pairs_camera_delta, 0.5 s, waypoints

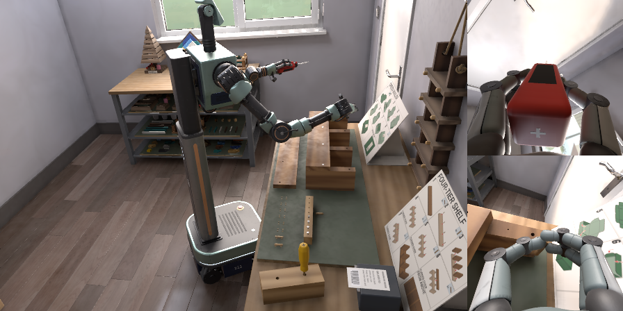R 592 -230 1916, 36 -4 93, 88 -33 -35, 0, tips 0 -8 129, 12 2 128, -12 8 130. L 333 -544 2229, 95 -24 20, -11 34 93, 35, tips 0 25 144, 12 -27 146, -12 -27 146. Base. Camera 1784, -10 -86 -51

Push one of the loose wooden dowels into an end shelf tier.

R: position x=-6 y=-17 z=+24 rotation rx=+8.7 ry=+1.3 rz=-4.0 grip=+1 thumb thumb_x=+0 thumb_y=+4 thumb_z=-1 index index_x=+0 index_y=-1 index_z=+0 middle middle_x=+0 middle_y=-9 middle_z=-6 | L: position x=+0 y=+0 z=+0 grip=-15 thumb thumb_x=+0 thumb_y=-34 thumb_z=-17 index index_x=+0 index_y=+28 index_z=-10 middle middle_x=+0 middle_y=+27 middle_z=-9 | base forward=+0 left=+0 turn_left=+0.0
